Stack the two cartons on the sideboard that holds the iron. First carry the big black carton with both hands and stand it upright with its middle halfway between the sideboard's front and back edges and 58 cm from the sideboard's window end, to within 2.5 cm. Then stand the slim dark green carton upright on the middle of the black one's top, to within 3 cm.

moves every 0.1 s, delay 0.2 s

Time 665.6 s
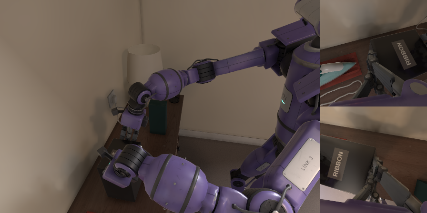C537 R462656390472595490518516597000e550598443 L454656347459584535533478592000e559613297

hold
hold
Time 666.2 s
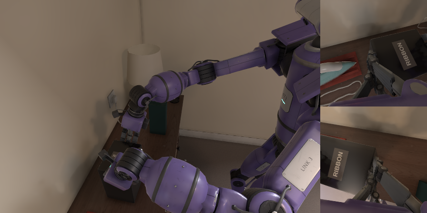C537 R462658390471595489518516597000e550599443 L454658346458584535533478592000e559615298

R502500510 L498501491
R504497511 L500496488
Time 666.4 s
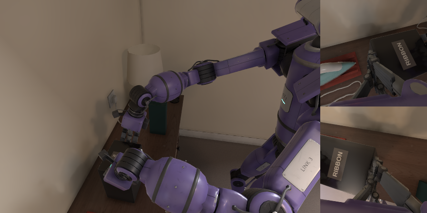C537 R462658390471595489517516597000e550599443 L454658346458584535534478592000e559615298

R506489507 L506488490
R511481506501500501510 L512481491500500501510
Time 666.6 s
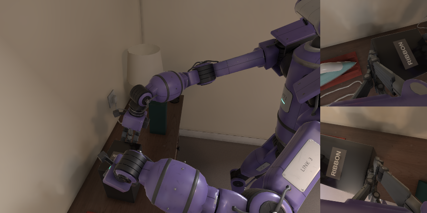C537 R463658392471595489517517597000e551601446 L454659345459584536534478591000e559615297

R516474511501500502508 L516476488501500502509
R519472521502500503520 L515475485502500503529
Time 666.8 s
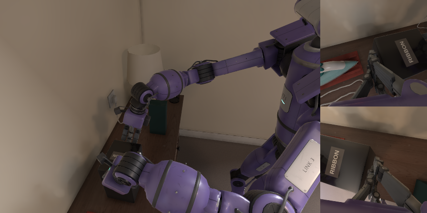C537 R464656394471595489517517597000e551601449 L455656343459584536534478591000e561614295

R520473532503500504500 L512478483502500505500
R519476540504501506533 L509482481502501507540
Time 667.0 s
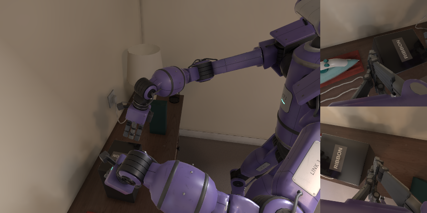C537 R467650396469595490517516597000e551601455 L458651340457583536534478591000e564612291

R519477543504501507500e514503545 L507485480503501508540
R519481544505501507534 L505487480504501508540
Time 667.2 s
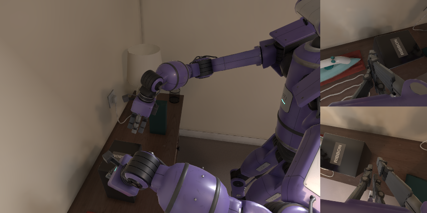C537 R471644402466594492517515598007e553601465 L461646336454581537535478591000e568610286

R519484545505501507500 L503489480503501508540
R519489546505501507517 L502492480503500508540
